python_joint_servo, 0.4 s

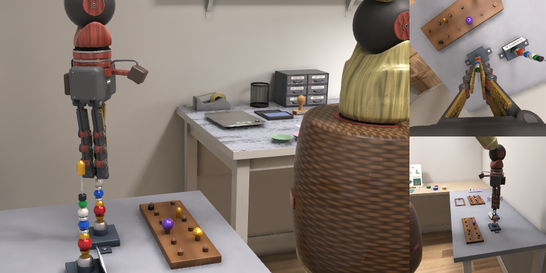R joints -22 22 26 90 0 42 29, 576 223 142, -1 0 -100, 13 99 0, 11. Torso joints 249. Camera 358 1159 449, 3 -97 -26, -100 -3 1
arm.servo_j([-0.387, 0.392, 0.448, 1.577, 0.000, 0.725, 0.514])
arm.gripper.move(0.011)
torso.move(0.249)

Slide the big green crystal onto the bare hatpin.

arm.servo_j([-0.387, 0.395, 0.451, 1.577, -0.002, 0.717, 0.513])
arm.gripper.move(0.022)
